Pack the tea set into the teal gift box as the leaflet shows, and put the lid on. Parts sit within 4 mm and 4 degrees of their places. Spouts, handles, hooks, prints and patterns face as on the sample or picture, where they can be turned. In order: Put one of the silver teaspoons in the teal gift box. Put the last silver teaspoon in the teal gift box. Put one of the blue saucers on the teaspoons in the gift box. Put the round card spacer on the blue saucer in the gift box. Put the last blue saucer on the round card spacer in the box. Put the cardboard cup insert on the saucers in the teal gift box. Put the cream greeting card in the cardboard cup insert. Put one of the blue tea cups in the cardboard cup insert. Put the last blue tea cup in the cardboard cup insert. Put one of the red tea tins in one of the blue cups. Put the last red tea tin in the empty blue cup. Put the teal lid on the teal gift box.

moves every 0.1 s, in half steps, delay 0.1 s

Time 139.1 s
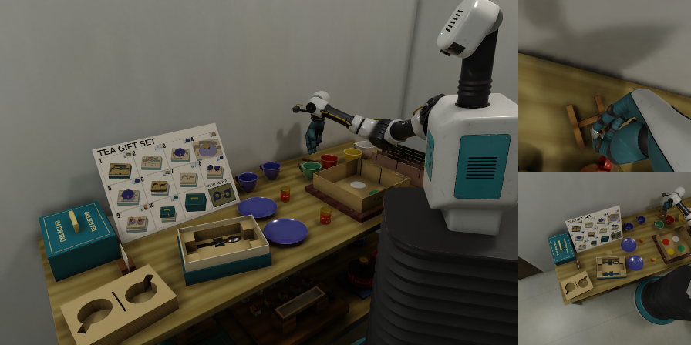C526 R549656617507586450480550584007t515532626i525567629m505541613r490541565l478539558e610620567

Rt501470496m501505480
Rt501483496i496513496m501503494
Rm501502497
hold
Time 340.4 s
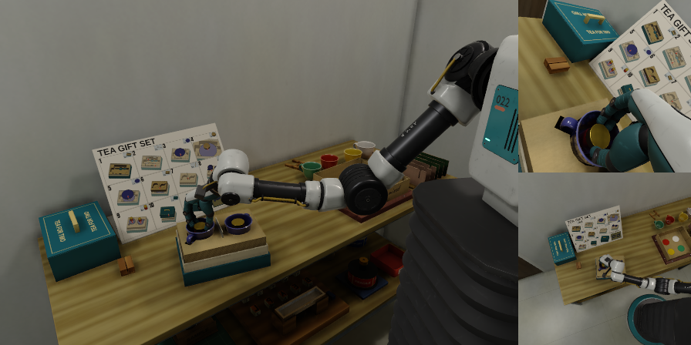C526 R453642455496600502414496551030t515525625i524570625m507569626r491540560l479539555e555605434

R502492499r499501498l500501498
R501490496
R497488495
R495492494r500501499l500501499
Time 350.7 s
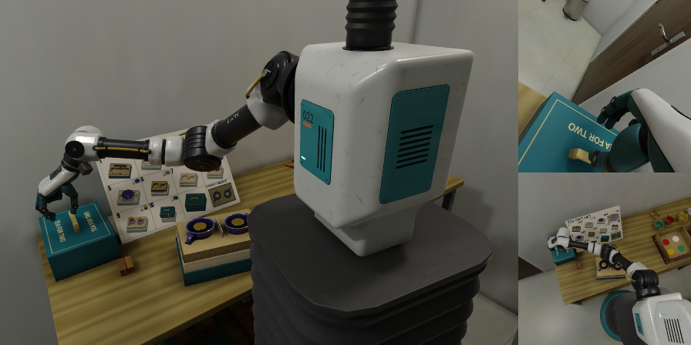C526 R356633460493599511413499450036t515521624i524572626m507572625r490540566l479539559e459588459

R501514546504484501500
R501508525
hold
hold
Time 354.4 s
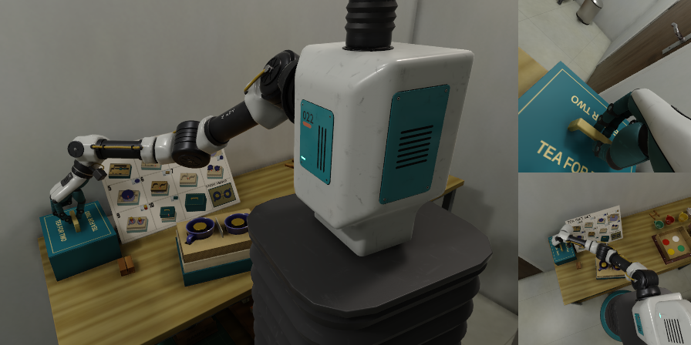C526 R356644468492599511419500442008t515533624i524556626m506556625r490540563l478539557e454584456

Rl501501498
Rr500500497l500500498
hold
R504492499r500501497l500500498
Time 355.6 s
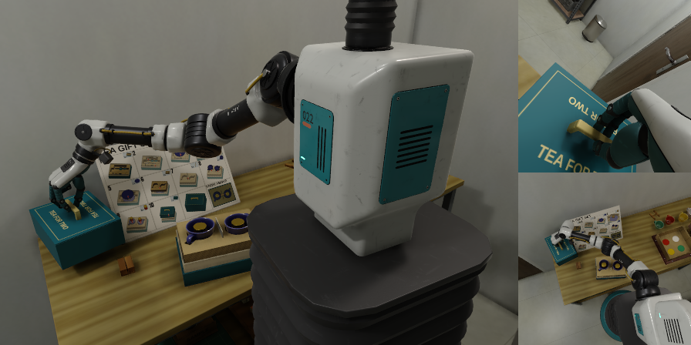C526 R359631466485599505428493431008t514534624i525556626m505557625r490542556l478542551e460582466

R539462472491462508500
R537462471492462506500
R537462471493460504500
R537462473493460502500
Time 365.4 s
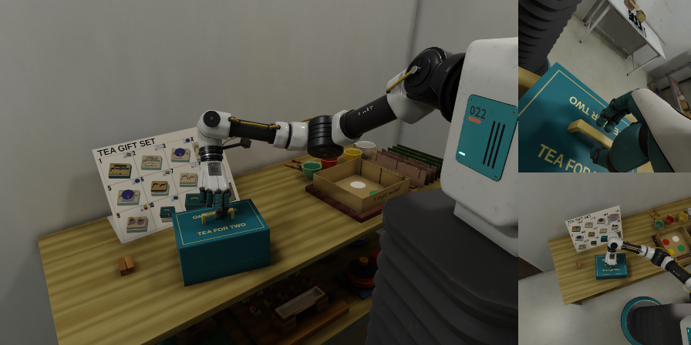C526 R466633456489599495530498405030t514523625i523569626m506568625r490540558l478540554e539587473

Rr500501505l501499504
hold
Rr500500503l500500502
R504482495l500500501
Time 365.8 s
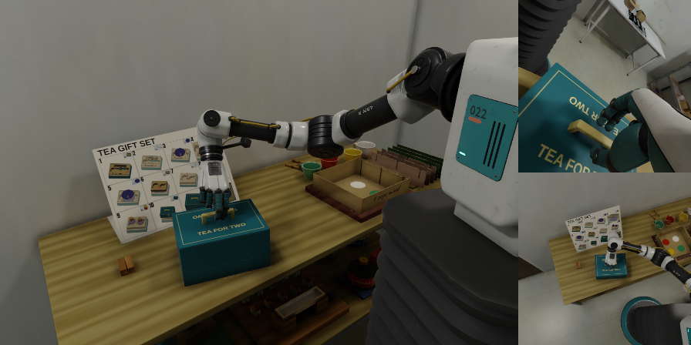C526 R466633456489599495530498405029t515525624i523569626m506569625r490541564l479539558e539587473

R507458492i501500500r500500502
R516436482r500499501
R527426464
R541434445
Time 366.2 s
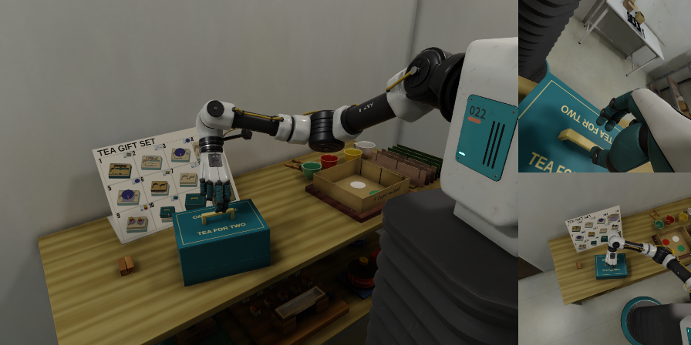C526 R467624454488599495530498405029t515525624i524569626m506569625r490540566l479539559e540584476

R552450430498500499500
R555468426
R552482430
R537492450
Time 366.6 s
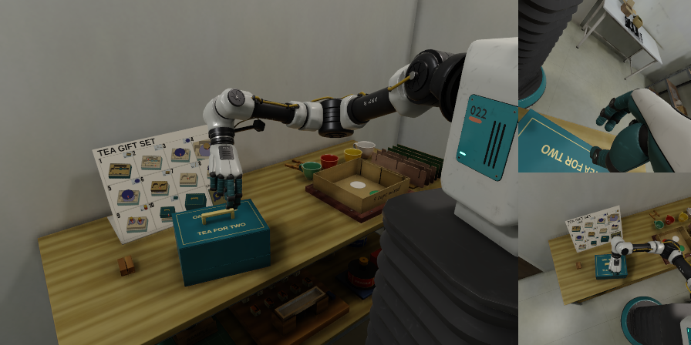C526 R477616441488599495530498405029t515525624i524569626m506569625r490540566l479539559e547578484

R518496474
hold
hold
hold
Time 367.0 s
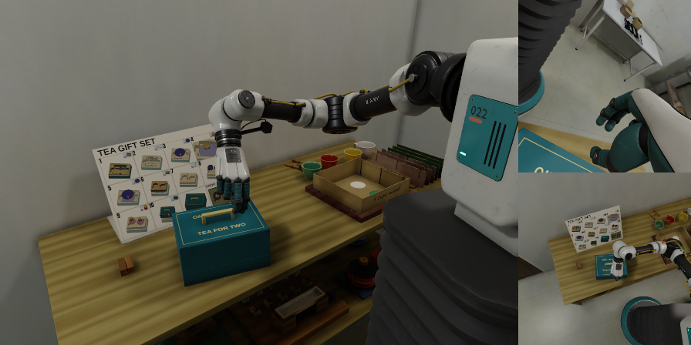C526 R481615436488599494530498404029t515525624i524569626m506569625r490540566l479539559e550576487

hold
hold
R499498498
hold
hold
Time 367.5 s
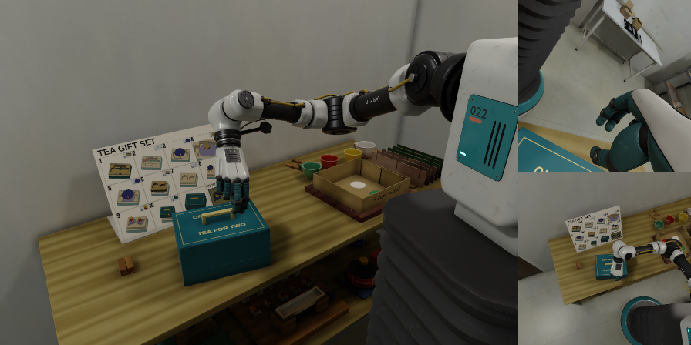C526 R480615436489599494530498405029t515525624i524569626m506569625r490540566l479539559e549576486

hold
hold
hold
hold
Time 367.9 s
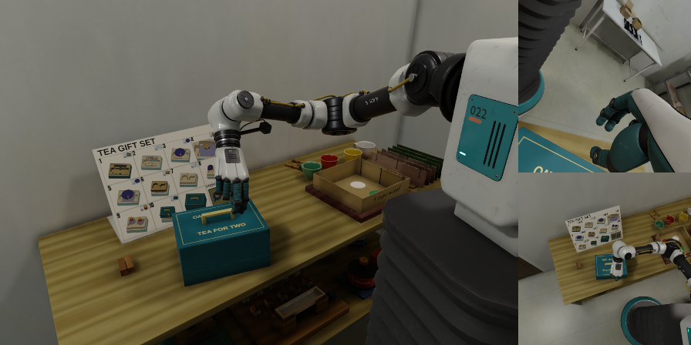C526 R480616436489599494530498405029t515525624i524569626m506569625r490540566l479539559e549577486

hold
hold
hold
hold
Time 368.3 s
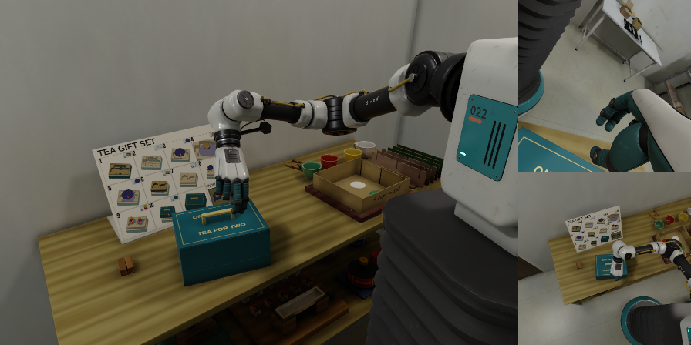C526 R480616436489599494530498405029t515525624i524569626m506569625r490540566l479539559e549577486

done
